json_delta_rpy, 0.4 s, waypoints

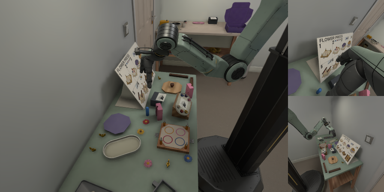R 596 -95 268, 14 1 -99, 5 -100 0, 115, tips 19 -13 148, 27 125 149, 5 126 150, -16 126 145. Base. Camera 704 552 677, -11 -77 -62, -98 17 -4

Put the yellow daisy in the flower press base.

{"arm": {"grip": 0.85, "index": {"index_x": -5.0, "index_y": 0.0, "index_z": 0.0}, "middle": {"middle_x": 1.0, "middle_y": -52.3, "middle_z": -18.0}, "ring": {"ring_x": 0.0, "ring_y": -49.0, "ring_z": -8.0}}}
